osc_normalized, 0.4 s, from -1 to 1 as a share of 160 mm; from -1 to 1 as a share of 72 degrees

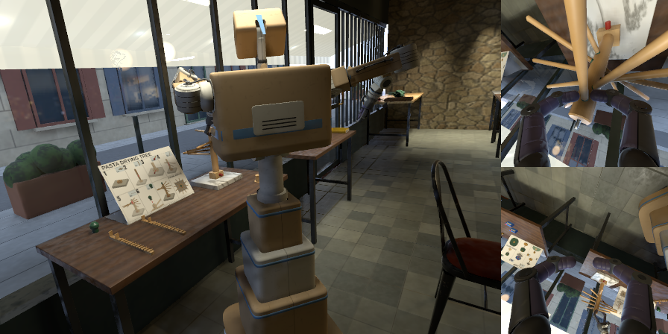R 244 -588 337, 53 16 -84, -72 60 -34, 23, tips 0 -20 130, 0 19 130. L 627 105 304, 56 -9 -82, -37 86 -35, 14, tips 0 16 130, 0 -15 130. Base. Camera -1088 383 582, 93 -26 -28, -29 -95 -8

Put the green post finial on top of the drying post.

[0.000, 0.000, 0.000, 0.000, 0.000, 0.000, 0.64, 0.000, 0.000, 0.000, 0.000, 0.000, 0.000, -0.016, -0.003, 0.017, 0.000, 0.000, 0.000, 0.63, 0.000, 0.017, 0.000, 0.000, -0.018, 0.005, 0.000, 0.000, 0.000]
